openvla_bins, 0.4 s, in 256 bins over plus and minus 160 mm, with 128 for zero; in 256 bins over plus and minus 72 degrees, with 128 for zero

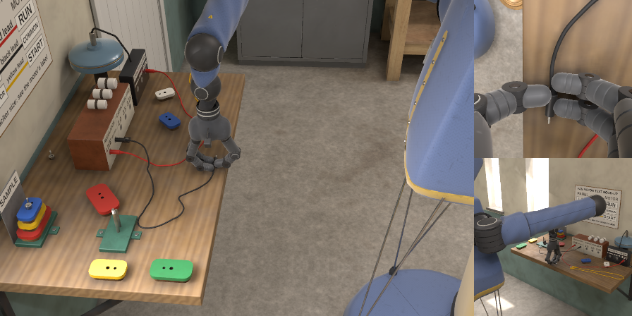R -64 24 1623, 5 77 64, -99 -2 10, 1, tips 0 -14 157, 15 8 159, -15 12 159. Base. Camera 1057, -4 -77 -64

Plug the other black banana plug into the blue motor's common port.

127 113 115 128 128 128 0 128 125 131 128 130 130 128 130 129 128 128 128
